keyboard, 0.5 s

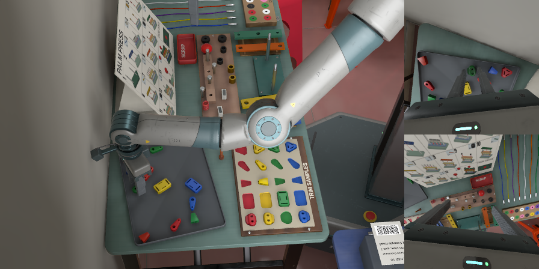R -16 1052 1276, 0 100 0, 32 0 95, 128. L -200 1276 789, 0 100 -1, -52 0 85, 34. Camera 2029, -1 80 60, 100 2 0

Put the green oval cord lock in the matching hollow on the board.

L> d1 f9 e1
